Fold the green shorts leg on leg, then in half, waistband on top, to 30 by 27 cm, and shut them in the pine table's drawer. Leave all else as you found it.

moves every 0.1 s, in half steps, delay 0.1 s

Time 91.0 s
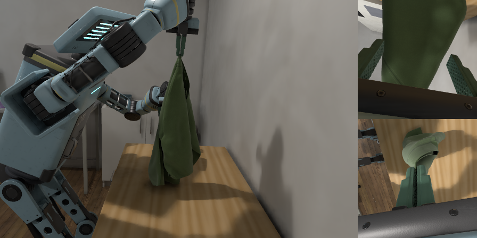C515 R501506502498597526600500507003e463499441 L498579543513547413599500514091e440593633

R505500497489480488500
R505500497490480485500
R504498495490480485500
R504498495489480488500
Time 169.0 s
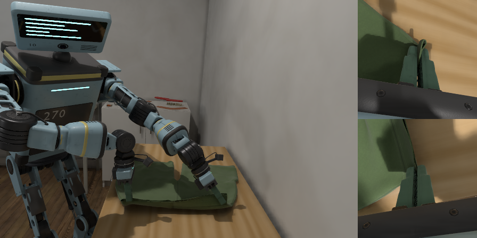C515 R465631461513599496506495400003e391562428 L549634465561576478497475403003e466570532

R499522489 L500514491496500488500e499520507
R499522489 L500514491496500488500e494516501
R501520488 L500508491495500487500e488510495
R500522491 L500510491495500489500e484510490
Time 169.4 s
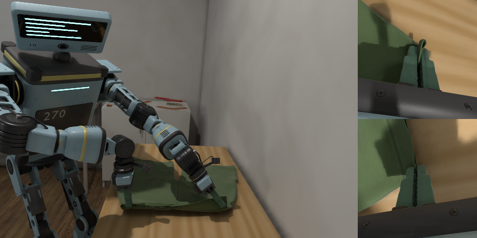C515 R465636459513599496505495400003e390564428 L549637464567570477495473404003e466574534

R501512493 L499506494496500493500e489506492
R499504498 L500504500e496504497
hold
hold
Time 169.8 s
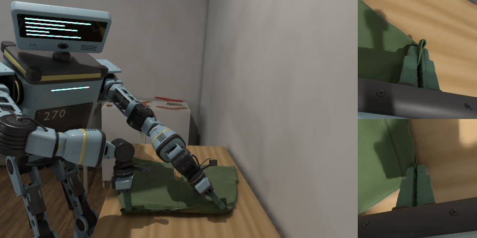C515 R465638458513599496506495400003e390565429 L549638463570567475494471405003e464575532

hold
R500502500500500500533 L500500500500500500532
hold
R500500500
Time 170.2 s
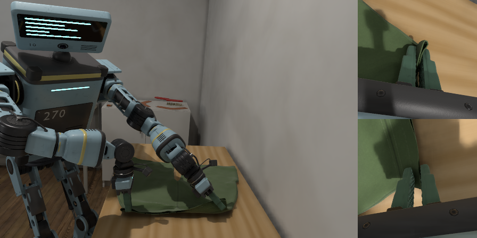C515 R465639458513599496505495400018e390565429 L549638463570567475494471405013e464575533

hold
hold
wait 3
R500490500500500500503 L498486496500500500503
R501480497 L494472496
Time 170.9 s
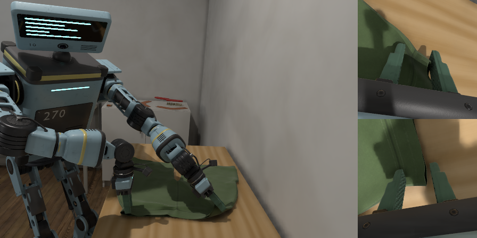C515 R465639458513599496506495400036e390565429 L549638463570567475494471405035e464576533

R501474497 L491466500e546500550
R499474498 L489468501e535494538
R500466496 L485460501499498503500e530488532
R501456493500500500503 L480452501496494506504
